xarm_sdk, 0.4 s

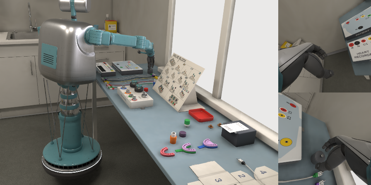R 680 -228 56, 0 0 -100, 94 35 0, 58, tips 15 10 125, 24 83 126, 7 83 125. L 451 309 165, 0 0 -100, -100 0 0, 54, tips 15 -12 124, 24 -81 125, 6 -81 125. Base. Camera -1171 -1649 716, 72 60 -36, 65 -76 3
right.set_servo_cartesian([679.5, -227.7, 55.6, -179.9, 0.2, 110.3])
right.set_gripper_position(515)
right.move_thumb(14.7, 10.1, 124.6)
right.move_index(24.3, 83.5, 125.5)
right.move_middle(6.8, 83.0, 125.4)
left.set_servo_cartesian([450.7, 309.5, 165.3, 179.9, 0.0, -90.0])
left.set_gripper_position(476)
left.move_thumb(15.3, -12.2, 124.2)
left.move_index(24.2, -80.8, 125.0)
left.move_middle(6.0, -81.1, 125.2)
base.move(0.0, 0.0, 0.0)

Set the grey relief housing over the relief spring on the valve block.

right.set_servo_cartesian([679.5, -227.4, 34.7, -180.0, 0.3, 110.3])
right.set_gripper_position(518)
right.move_thumb(14.7, 10.2, 124.6)
right.move_index(24.3, 83.7, 125.5)
right.move_middle(6.7, 83.0, 125.3)
left.set_servo_cartesian([450.6, 309.5, 165.3, 179.9, 0.0, -90.0])
left.set_gripper_position(477)
left.move_index(24.2, -81.0, 125.1)
left.move_middle(6.0, -81.2, 125.2)
base.move(-0.1, 0.0, 0.0)
